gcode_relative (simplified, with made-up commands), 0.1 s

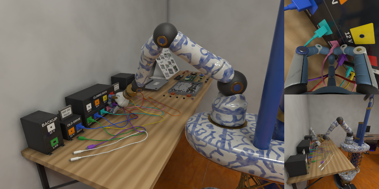R 681 12 42, 76 0 -65, 32 -87 38, 12, tips 0 -15 132, 11 7 132, -12 7 132. Base. Camera 41 841 494, 43 -83 -34, -89 -45 -4

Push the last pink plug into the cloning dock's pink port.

G91 G1 X-2.3 Y0.3 Z1.6 A0.0 B1.0 C0.0 S20.9
M100 (middle) -1.1 0.1 0.3
